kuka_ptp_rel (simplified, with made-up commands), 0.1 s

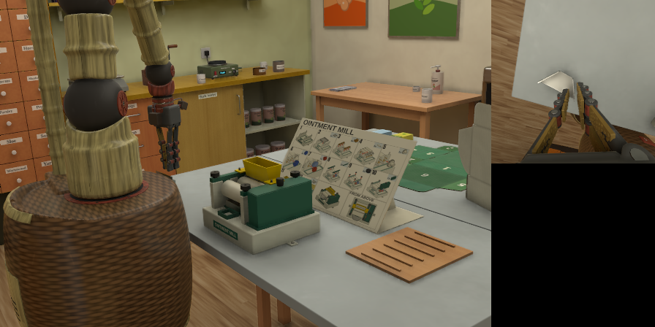R joints -53 6 39 104 -1 30 -152, 309 369 810, 0 -1 -100, 44 -90 1, 16. Torso joints 144. Base. Camera -219 -1152 1254, 44 85 -28, 88 -47 -6

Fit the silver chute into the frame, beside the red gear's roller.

PTP_REL {A1 -0.12, A2 0.14, A3 -0.05, A4 -0.10, A5 -0.24, A6 0.18, A7 0.25}
